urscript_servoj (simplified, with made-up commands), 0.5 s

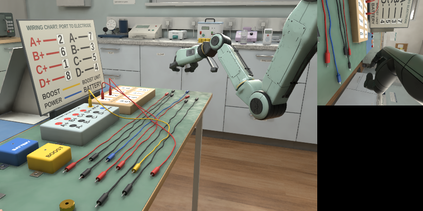R joints 46 14 115 22 -69 -78, 563 -417 838, 33 -71 -63, 93 35 10, 10, tips 22 36 128, 25 77 131, 8 52 88, -13 49 75. Torso joints 463. Base. Camera 236 881 1084, 31 -90 -30, -94 -33 1
servoj([0.8104, 0.2523, 2.0007, 0.3907, -1.1970, -1.3698])
rq_move(234)
set_thumb([0.022, 0.036, 0.128])
set_index([0.025, 0.077, 0.131])
set_middle([0.008, 0.052, 0.088])
set_ring([-0.013, 0.049, 0.075])
set_torso([0.463])
set_base([0.000, 0.000, 0.0000])

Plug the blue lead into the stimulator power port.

servoj([0.7839, 0.1459, 1.8607, 0.1760, -0.8913, -1.3301])
rq_move(235)
set_thumb([0.022, 0.036, 0.129])
set_index([0.024, 0.077, 0.131])
set_middle([0.007, 0.053, 0.089])
set_ring([-0.013, 0.048, 0.080])
set_base([0.000, 0.000, 0.0003])
